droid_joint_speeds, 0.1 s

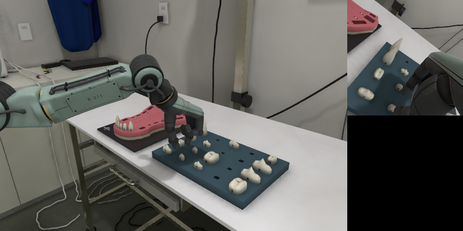R joints 20 -5 110 17 -71 -28, 519 -83 842, 0 0 -100, 99 13 1, 11, tips 19 35 148, 21 78 150, 8 52 90, -13 48 79. Torso joints 717. Camera 138 -660 1209, 48 79 -38, 85 -53 -3

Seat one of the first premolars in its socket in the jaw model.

[0.00, -0.01, -0.08, 0.01, 0.08, -0.02, 0.90, 0.000, 0.000, 0.000, 0.000, 0.000, 0.000, 0.000, 0.000, 0.000, 0.000, 0.000, 0.000, -0.001]
